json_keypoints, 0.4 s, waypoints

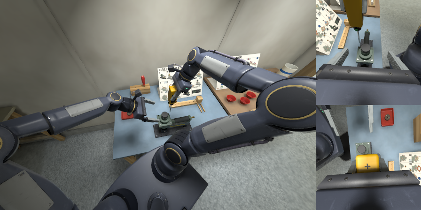R 274 -359 1160, 20 36 -91, 87 -49 -1, 42. L 285 -247 1102, -39 -71 -58, -87 49 0, 110. Base. Head -41 53. Camera 28 -50 1589, 46 -39 -80, -65 -76 0
{"right": {"points": [250.8, -402.7, 1269.6, 247.4, -344.2, 1160.4, 301.4, -374.3, 1160.1]}, "left": {"points": [332.5, -160.8, 1171.6, 228.5, -215.1, 1102.1, 341.8, -278.1, 1102.5]}, "base": [0.0, 0.0, 0.000], "head": [-0.707, 0.925]}

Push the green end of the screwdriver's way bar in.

{"right": {"points": [256.4, -391.9, 1250.1, 257.5, -335.8, 1140.9, 302.7, -361.1, 1140.7]}, "left": {"points": [384.4, -92.3, 1177.5, 280.2, -146.2, 1108.0, 393.4, -209.5, 1108.3]}}
